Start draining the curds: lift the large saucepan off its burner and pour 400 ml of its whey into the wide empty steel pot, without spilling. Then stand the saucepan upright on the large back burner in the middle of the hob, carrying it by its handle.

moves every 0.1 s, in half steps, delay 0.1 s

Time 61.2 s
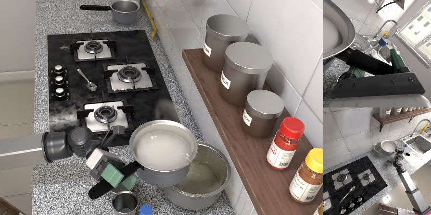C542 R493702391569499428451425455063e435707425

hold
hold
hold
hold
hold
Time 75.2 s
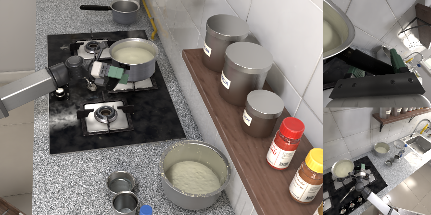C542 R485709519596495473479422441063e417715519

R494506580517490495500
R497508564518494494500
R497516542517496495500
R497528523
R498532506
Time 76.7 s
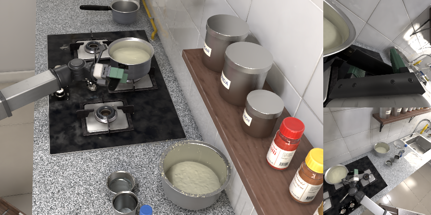C542 R484724534598495479482423438062e417727530

hold
hold
hold
hold
hold
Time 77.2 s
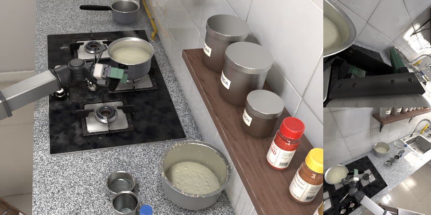C542 R484724534598495479483423438061e417728530

hold
R499494502
hold
hold
hold
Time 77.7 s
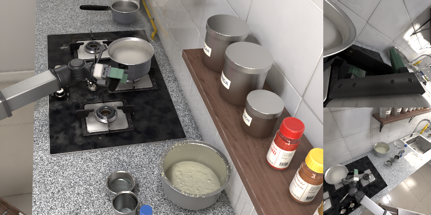C542 R484724534598495479483423438060e417728530

R499498502497500510533
hold
hold
hold
hold
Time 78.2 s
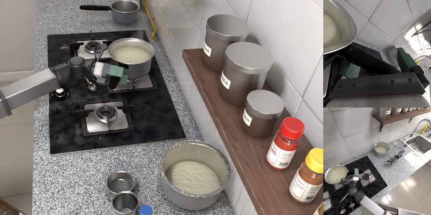C542 R484724534598499479487421440093e417726530

R492498501
R481498505
R458498510
R436498515
R419488517
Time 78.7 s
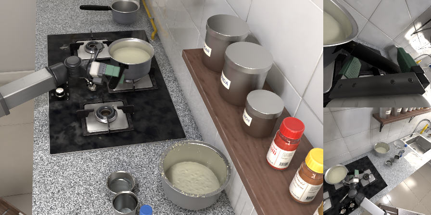C542 R477724536598499479486422439093e410726531

R415472519
R422456517
R433444516
R453450511
R471462507
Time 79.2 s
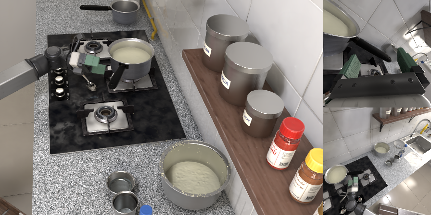C542 R459714539598499479486422439093e393717534

R487482503
R494492501
hold
hold
hold
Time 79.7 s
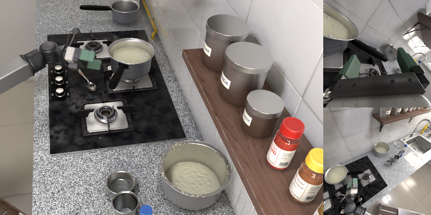C542 R457712540598499479486422439093e391715534

hold
hold
R502500501
hold
hold
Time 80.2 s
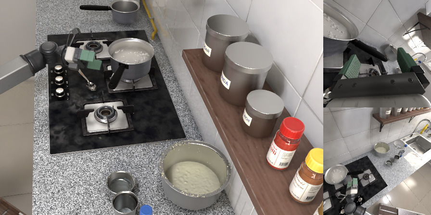C542 R457712540598499479486422439093e392716534

hold
hold
hold
hold
hold
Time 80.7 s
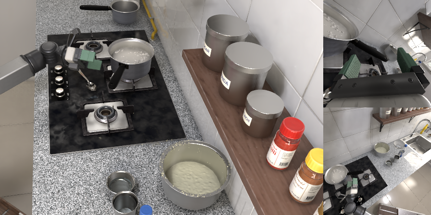C542 R457712540598499479486422439093e392716534

hold
hold
hold
hold
hold
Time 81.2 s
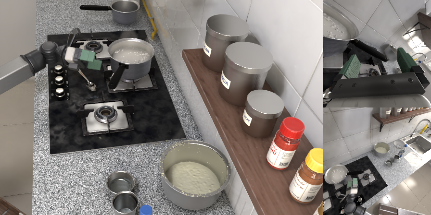C542 R457712540598499479486422439093e392716534

hold
hold
hold
hold
hold
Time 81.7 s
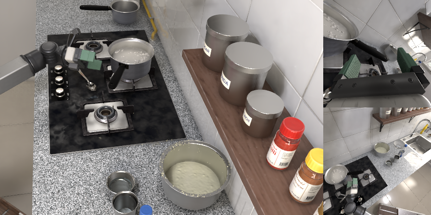C542 R457712540598499479486422439093e392716534

hold
hold
hold
hold
hold
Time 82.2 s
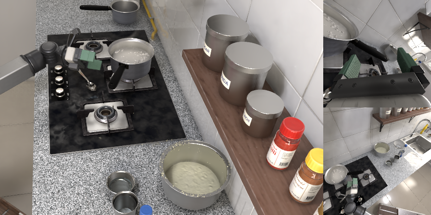C542 R457712540598499479486422439093e392716534

hold
hold
hold
hold
hold
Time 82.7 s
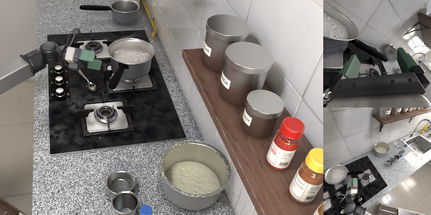C542 R457712540598499479486422439093e392716534

done
